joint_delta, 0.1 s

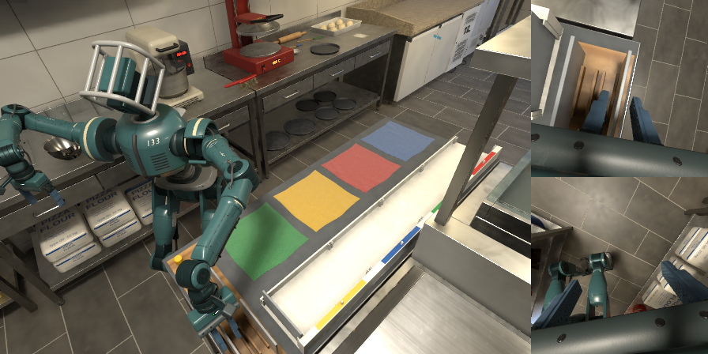R joints -6 111 22 129 -65 88 -137, 312 -323 183, 0 0 -100, 0 -100 0, 110. L joints 104 43 -115 58 -96 72 67, 637 448 105, 27 32 -91, 76 -65 0, 30. Torso joints 352. Base. Camera 891 655 876, -73 -19 -65, -18 98 -9

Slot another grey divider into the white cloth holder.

L473498498498491475512500 B500500500
